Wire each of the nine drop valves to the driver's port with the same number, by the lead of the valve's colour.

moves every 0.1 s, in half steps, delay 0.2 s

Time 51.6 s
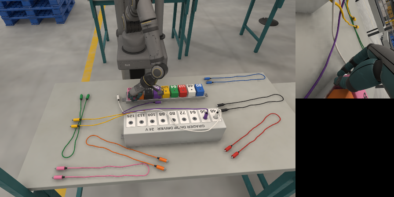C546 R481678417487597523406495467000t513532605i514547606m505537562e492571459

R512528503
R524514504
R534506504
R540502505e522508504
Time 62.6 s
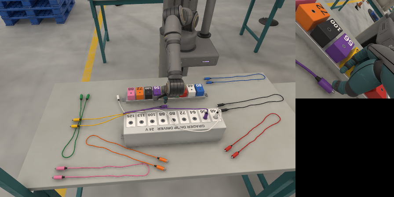C546 R518677414500600503488497599009t513525604i513556605m506537562e526593454

R496532494t500507498i500494499m500500499
R498520496t500499500i500501500m500500501
Rt500495501i500503501
R500508500t500494501i500503501
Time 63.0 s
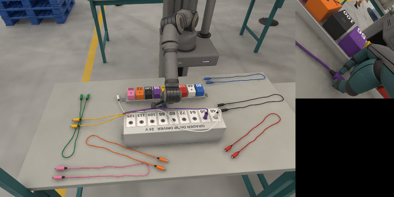C546 R517684412502600503489497599002t513530603i513552604m505537561e525598452

Rt500494502
Rt500501501i500497500
Ri500497500
Rt500502501i500496500
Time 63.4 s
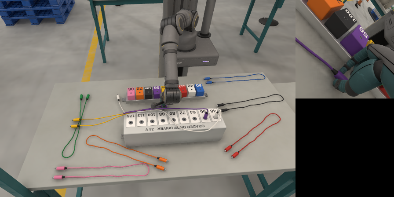C546 R517684412501600503489497599005t513528604i513554605m505537563e525598452

Rt500501500i500497499
Rt501507497i501491497m500500498
Rt502514494i503485494m500500497
Rt502515494i503484494
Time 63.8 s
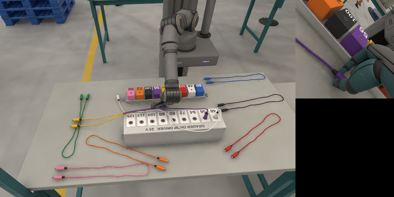C546 R517684412501600502489498599003t513529604i513552605m505537562e525598452

Rm500500497
hold
Rm500500497
R500502502
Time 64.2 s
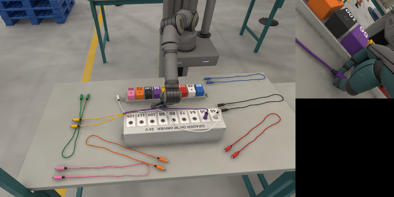C546 R517684412501600503489498599001t513530603i515551605m505537557e525598452

R500498502
R500486502m500500498
R500472500
R500458500
R500448500m500500498
R500452500
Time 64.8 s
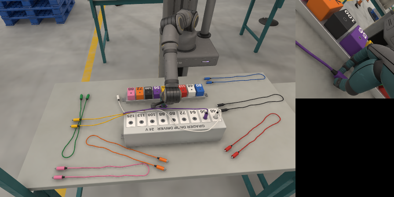C546 R517682412501600503489497599001t513530603i515551605m505537555e525596453

R500466500
Rt503515495m500501499
hold
hold
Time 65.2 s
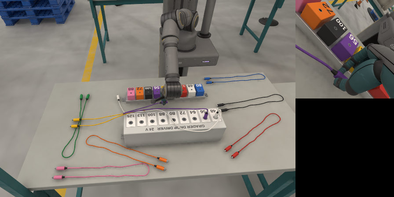C546 R517675412501600503489497599001t513530603i515551605m505537554e525593454

hold
hold
R492474501
R482452505500496500500
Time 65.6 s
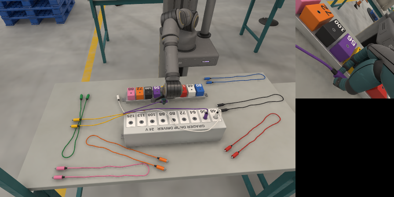C546 R517675412501600503489497599002t513530604i515551605m505538553e525593454

R459442511500482500500
R441452516500466500500
R422470521500456502500
R414484522500450502500
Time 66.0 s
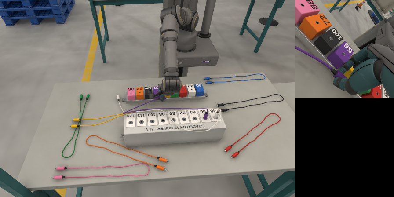C546 R514669413501600503485497599002t513530604i515551605m505538553e525590456

R408492524500448502500
R408496526500448500500
R408498526500448500500
R408500526500448500500
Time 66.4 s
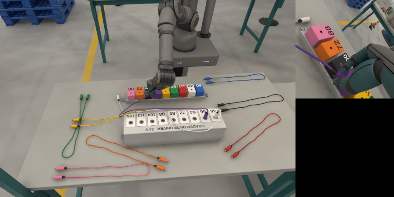C546 R499666417500600503456497590002t513530604i515551605m505538553e522583462

R408500524500448502500
R408500524500448502500
R408498524500448502500
R408498526500448500500
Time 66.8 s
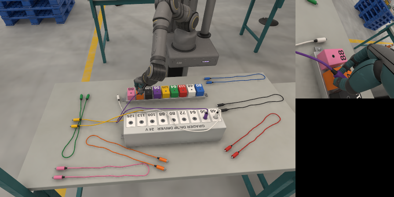C546 R485666421499600503433497575002t513530604i515551605m505538553e519579467

R408498526498448500500
R408500526498446500500
R408500524498446500500
R408500524500448502500
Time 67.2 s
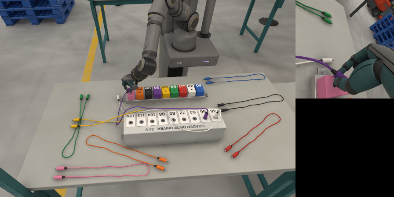C546 R472666424499600502417498556002t513530604i515551605m505538553e516576472

R408502524500448502500
R408502526500448502500t504515494i501486495
R408504526498448500500
R408506526498448500500
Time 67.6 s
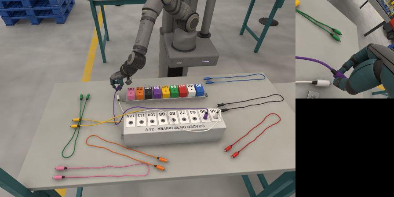C546 R456666428498600502404497528002t514530604i515551605m505538553e512574479

R410514524498448500500
R414524522498448500500
R427546519500450500500t500514494i502485494
R439564516500456502500
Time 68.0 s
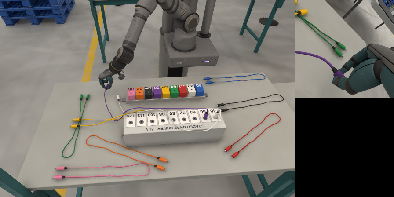C546 R442668432498600500400498500001t516531603i514552605m505538553e507575485

R459576511500468502500
R476574506
R490558503
R496538500t500511496i501489496
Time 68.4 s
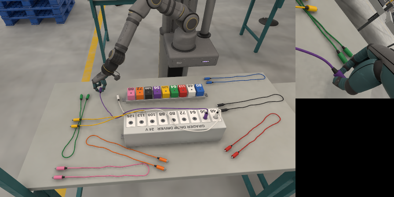C546 R435677434498600500402498481002t515531603i514551605m505538553e502580487

Rt500504499i500496499
Rt500499500i500501500
Rt500499500
Rt500498500i500502500
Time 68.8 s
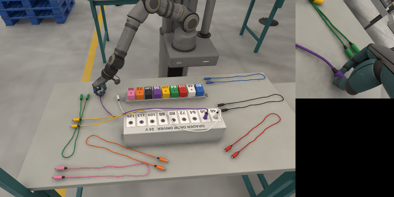C546 R434683435498600500402498479003t515530604i513552605m505538553e500584485

Rt500498500i500502500
Rt500496500i500504500
Rt500496500i500502500m500500501
Rt499495500i500502500m500499504
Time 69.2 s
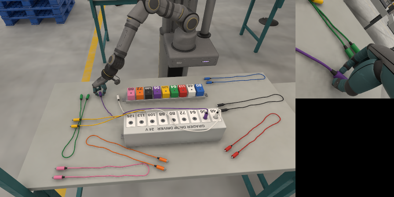C546 R434683435497600500402497479007t515527604i513555605m505538553e500585485

Rt499496501m500500505
Rt499497501m500500505
Ri499501500m500500505
R502496500t499499500m500499503
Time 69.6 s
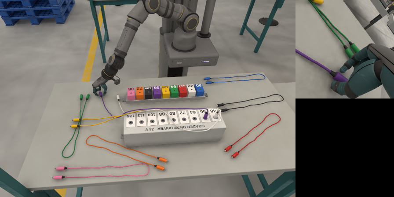C546 R434683435497600500402497479013t514522604i514557605m505537558e500585485

R502480500m500499503
R498458500m500500502
R486428505
R473412510
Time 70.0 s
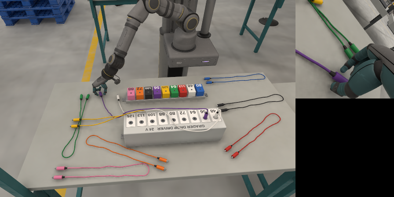C546 R434681435497600500402497480014t513521604i513558605m505536562e501583486

R475424512
hold
R494480504
hold
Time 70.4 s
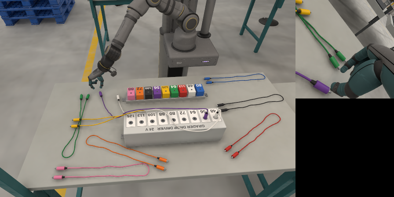C546 R431671436497600500402497480014t513521604i513558605m505537562e502579489

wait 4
R502500498
R502500496
hold
hold
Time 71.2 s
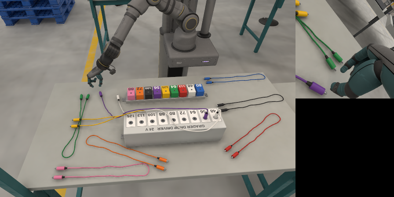C546 R430669437497600500402497480014t513521604i513558605m505537562e502578491

hold
hold
R504476498
R510456495502500500500
R523450486514504499500
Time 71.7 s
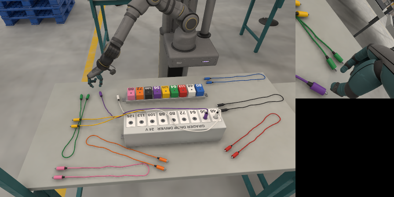C546 R430669436497600500402497479014t513521604i513558605m505537562e502578491

R538462475530508500500
R549478465540510499500
R555490462546512499500
R557496460548512499500
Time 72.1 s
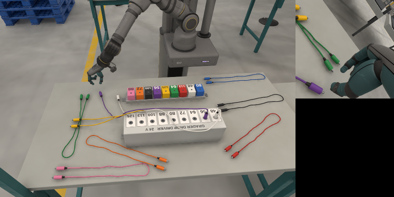C546 R434663434498600508402499482014t513521604i513558605m505537562e505576488

R559498460548512499500
R559502460548510497500
R561502460548510497500
R559504462548508495500
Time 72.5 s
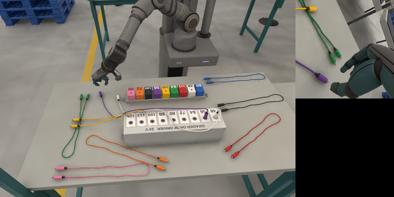C546 R442662429499595532401503488014t513521604i513558605m505537562e507582477

R559504462548508495500
R553514466548508495500
R546526469546508495500
R536542478536506495500
